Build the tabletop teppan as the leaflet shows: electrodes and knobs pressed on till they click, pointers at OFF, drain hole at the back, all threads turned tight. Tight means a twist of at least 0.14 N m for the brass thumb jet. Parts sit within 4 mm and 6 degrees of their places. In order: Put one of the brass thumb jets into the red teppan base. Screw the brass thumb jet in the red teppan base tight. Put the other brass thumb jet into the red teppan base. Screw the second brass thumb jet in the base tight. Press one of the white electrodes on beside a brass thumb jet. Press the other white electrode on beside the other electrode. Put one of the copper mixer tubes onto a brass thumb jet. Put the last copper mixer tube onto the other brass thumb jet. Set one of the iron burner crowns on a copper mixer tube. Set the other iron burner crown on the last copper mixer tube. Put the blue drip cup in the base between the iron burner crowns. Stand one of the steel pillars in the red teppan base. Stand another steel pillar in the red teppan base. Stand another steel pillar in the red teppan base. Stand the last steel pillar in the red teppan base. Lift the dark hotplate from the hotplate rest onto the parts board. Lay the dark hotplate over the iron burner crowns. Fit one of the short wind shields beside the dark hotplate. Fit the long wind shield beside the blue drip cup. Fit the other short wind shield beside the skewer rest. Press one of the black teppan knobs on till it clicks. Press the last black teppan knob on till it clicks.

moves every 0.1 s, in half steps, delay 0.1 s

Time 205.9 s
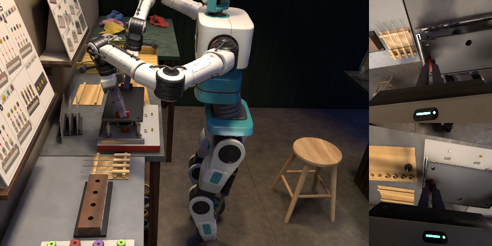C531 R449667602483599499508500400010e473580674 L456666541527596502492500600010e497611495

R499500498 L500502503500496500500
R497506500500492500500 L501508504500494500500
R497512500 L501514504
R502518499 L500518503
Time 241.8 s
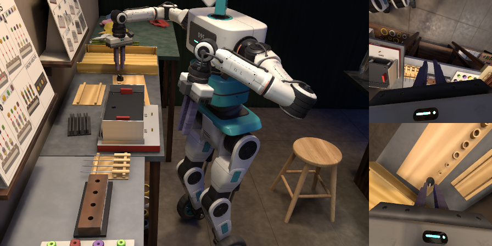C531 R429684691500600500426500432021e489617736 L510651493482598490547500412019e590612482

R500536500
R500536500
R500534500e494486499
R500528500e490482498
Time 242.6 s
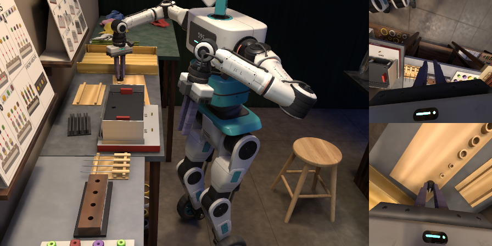C531 R429695691500600500427500432021e488614736 L510651493482598490547500412019e590612482

hold
hold
hold
hold
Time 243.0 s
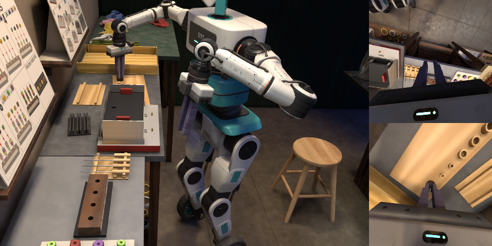C531 R429695691500600500427500432011e487614736 L510651493482598490547500412019e590612482

hold
R500486500
R504472499
R533464497500498500500
R564460487500496500500
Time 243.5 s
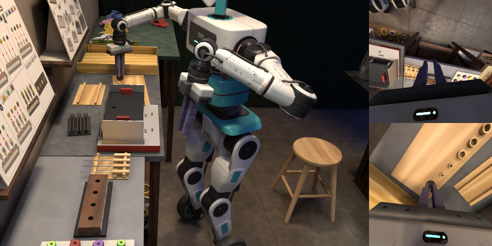C531 R430691691500600500427500432011e491615737 L510651493482598490547500412019e590612482

R578458466500492500500
R580462443502488499500e515512503 L500500500
R572472424500486497500e485500494
R558480410500482497500e456484489
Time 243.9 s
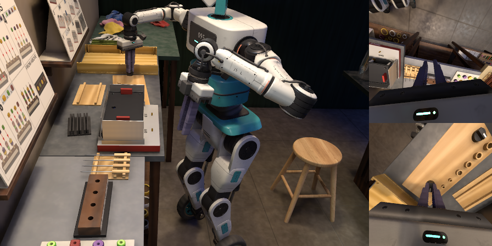C531 R447682682499600501432500427011e495618739 L510651493482598490547500412019e590612482

R551486400500480497500
R545490397499480498500
R544494395497480497500
R541494395497480497500
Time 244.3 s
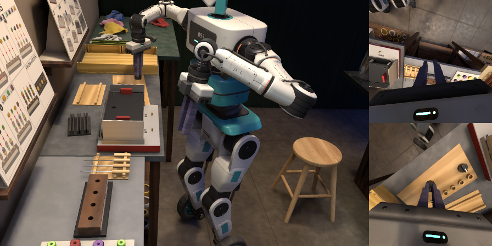C531 R458679660499600501444501417011e476608730 L510651493482598490547500412019e590611482

R540492393497480500500
R543492394497480500500
R543492394499480498500e411450379
R543494394497480497500e427452371
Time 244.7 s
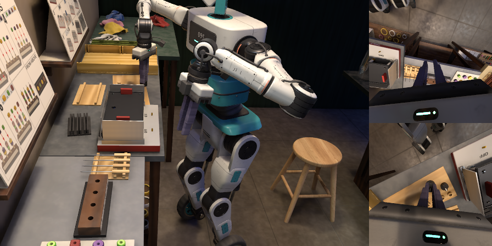C531 R467678638499600501457501410011e454596706 L510651493482598490547500412019e590612482

R540494393497480497500
R541492395499480498500
R543492394497478500500
R544494392497478500500
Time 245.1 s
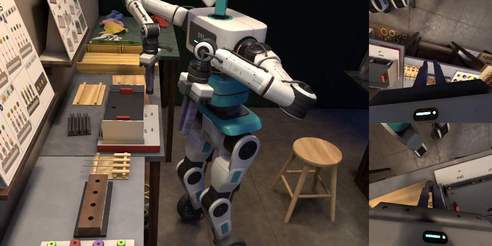C531 R476676615499600501471501404011e444589676 L510651493482598490547500412019e590612482

R543494394499480498500e497488372
R541492395499480498500e509490380
R540492393497480500500e516496389
R539494395497480500500e523502394
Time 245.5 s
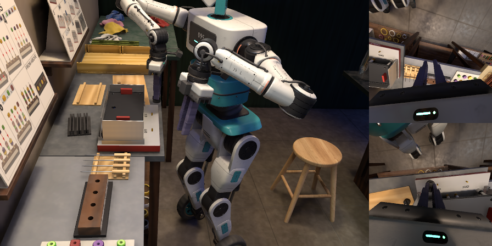C531 R485674592500600501487501401011e445588648 L510651493482598490547500412019e590612482

R533496394499480498500e529508399
R523504394499480498500
R497520400497482500500
R470532411497484500500
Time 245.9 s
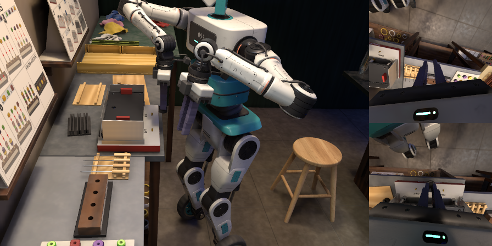C531 R491675569500600501502501400011e452591628 L510651493482598490547500412019e590612482

R454536442497490500500
R450532473497496503500
R465520492
hold
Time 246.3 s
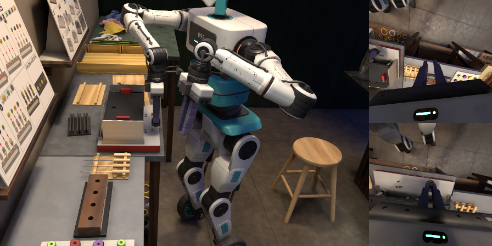C531 R482682558500600500509500400011e453597625 L510651493482598490547500412019e590612482

R498500501500500500500
hold
R500502500
R498508501
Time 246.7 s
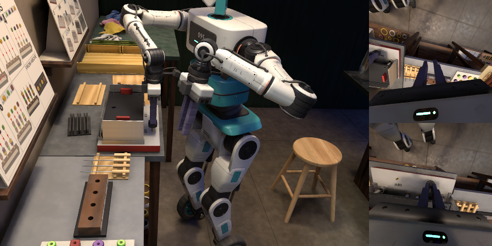C531 R481682558500600500509500400011e452597625 L510651493482598490547500412019e590612482

R498514501
R498516501
R500516500
R500516500
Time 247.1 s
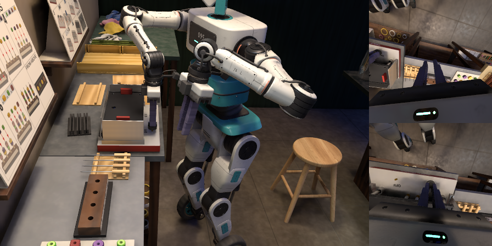C531 R481685558500600500509500400011e452599625 L510651493482598490547500412019e590612482

R500514500
R500508500
hold
hold
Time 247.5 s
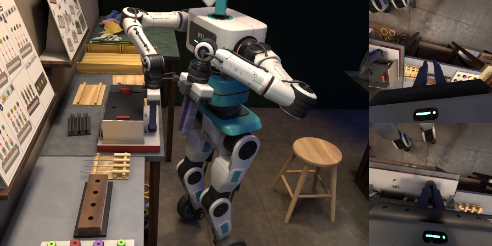C531 R481687558500600500509500400011e452600624 L510651493482598490547500412019e590612482

R500510500e502496499
R500518500
R500522500
R500530500
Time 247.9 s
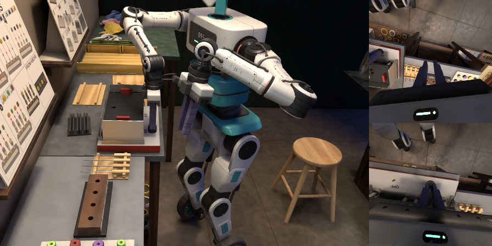C531 R481688558499600500509500400011e453600624 L510651494482598490547500412019e590612482

R500532500
hold
hold
R500522500
R500512500
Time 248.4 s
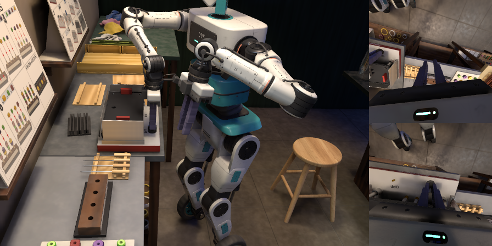C531 R481688558499600500509500400011e453600624 L510651494482598490547500412019e590612482

R500502500
R500494500
R500492500
hold
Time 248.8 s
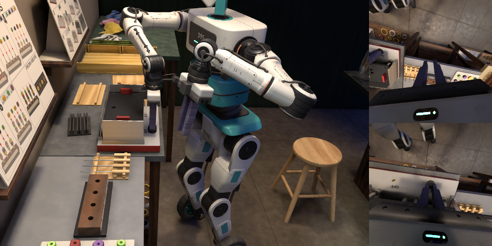C531 R481688558500600500509500400011e452600624 L510651493482598490547500412019e590612482

hold
R500500500500500500500
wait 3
R501500502500500500510
hold
hold
